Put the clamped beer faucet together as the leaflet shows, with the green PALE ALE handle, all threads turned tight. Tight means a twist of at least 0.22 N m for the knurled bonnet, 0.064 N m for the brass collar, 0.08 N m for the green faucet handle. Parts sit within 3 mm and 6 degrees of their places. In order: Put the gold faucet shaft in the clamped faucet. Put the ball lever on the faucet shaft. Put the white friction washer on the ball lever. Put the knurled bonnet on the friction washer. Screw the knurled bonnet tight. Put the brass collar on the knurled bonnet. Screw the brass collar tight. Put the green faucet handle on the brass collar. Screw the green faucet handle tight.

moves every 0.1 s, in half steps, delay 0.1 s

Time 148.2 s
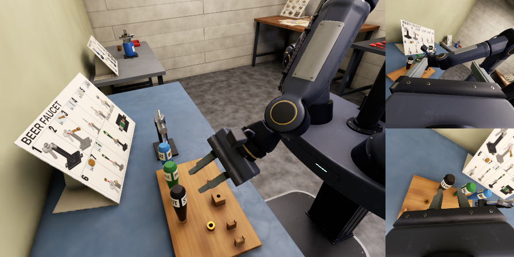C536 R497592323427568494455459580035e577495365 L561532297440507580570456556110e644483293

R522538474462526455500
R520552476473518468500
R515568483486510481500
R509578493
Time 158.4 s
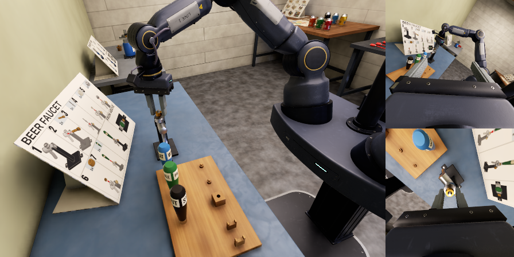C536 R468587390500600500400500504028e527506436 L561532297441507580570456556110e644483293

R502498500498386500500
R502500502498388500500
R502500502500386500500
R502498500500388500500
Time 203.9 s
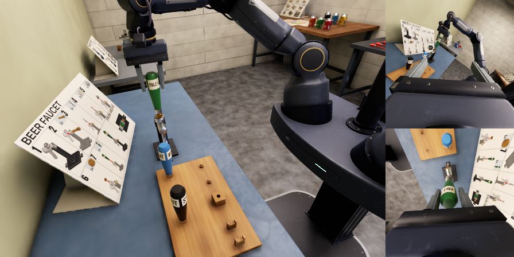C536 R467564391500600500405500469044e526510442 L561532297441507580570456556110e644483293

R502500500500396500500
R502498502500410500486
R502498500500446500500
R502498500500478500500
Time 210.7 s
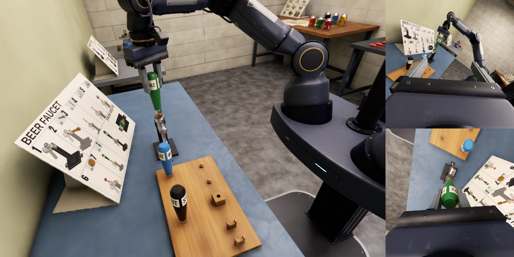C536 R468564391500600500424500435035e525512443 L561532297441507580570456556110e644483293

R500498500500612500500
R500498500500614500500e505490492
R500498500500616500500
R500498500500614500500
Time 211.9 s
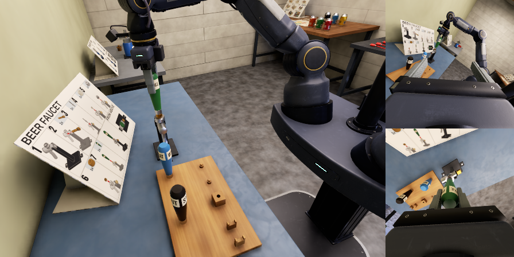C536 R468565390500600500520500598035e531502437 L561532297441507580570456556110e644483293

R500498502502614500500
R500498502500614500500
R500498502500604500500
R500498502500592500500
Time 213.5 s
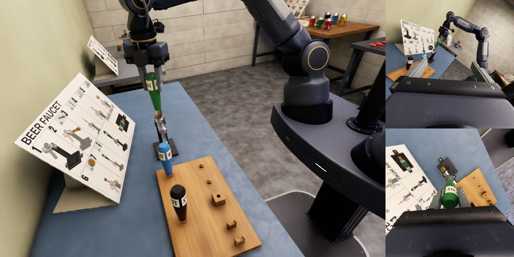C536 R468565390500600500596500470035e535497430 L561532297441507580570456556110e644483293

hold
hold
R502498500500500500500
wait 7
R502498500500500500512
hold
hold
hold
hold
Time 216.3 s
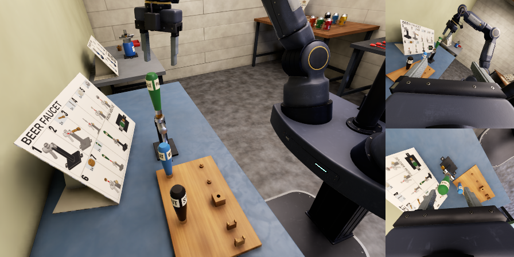C536 R480544393482598496594516469070e561483440 L561532297441507580570456556110e644483293

R583492517493500534500
R565494513496500526500
R545494510497500516500
R522498506497500508500
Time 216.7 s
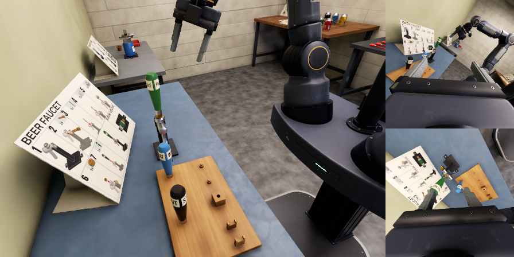C536 R495543396462592492588534467070e581480445 L561532297441507580570456556110e644483293

hold
hold
hold
hold
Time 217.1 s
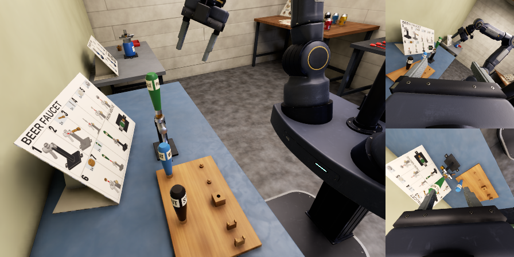C536 R497543397459590490587536467070e586480446 L561532297441507580570456556110e644483293

hold
hold
hold
hold
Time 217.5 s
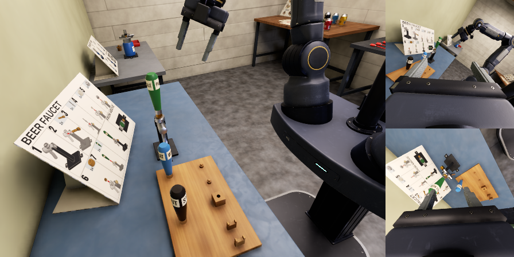C536 R497543397459591491587536467070e586480446 L561532297441507580570456556110e644483293

hold
hold
hold
hold
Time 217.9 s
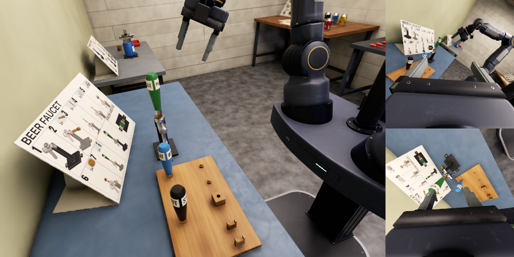C536 R497543397459591491587536467070e586480446 L561532297441507580570456556110e644483293

done
